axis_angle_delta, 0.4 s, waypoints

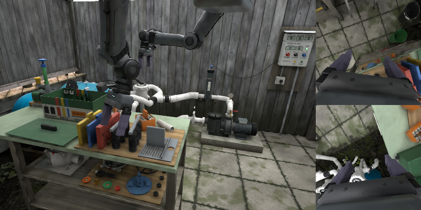R 583 -279 1158, 0 0 -100, 0 100 0, 94. L 226 437 1067, 9 33 -94, 97 -26 0, 94. Base. Camera -218 875 1373, 48 -81 -35, -86 -52 2

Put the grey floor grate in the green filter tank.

right position: -0.1 0.0 0.0; rotation: -0.47 0.85 0.22 0.1
left position: 0.0 0.1 0.0
base: -7.7 0.3 -13.3
